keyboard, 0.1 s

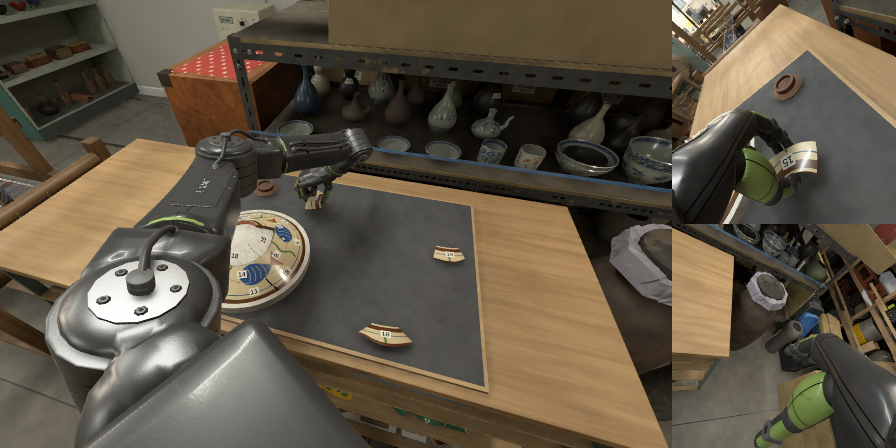R 470 229 -114, 0 100 0, 71 0 70, 96, tips 15 -12 123, 21 106 124, 4 106 125, -13 107 122, -28 104 102. L -59 536 625, -3 100 3, 96 4 -26, 31, tips 15 -25 124, 24 -70 125, 7 -71 125, -9 -40 60, -21 -40 55. Base. Head 46 46. Camera 592, 0 72 70, 100 0 0

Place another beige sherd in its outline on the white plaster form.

L> a1 r7 s3 e4 l1 x15 ring 0 0 -1
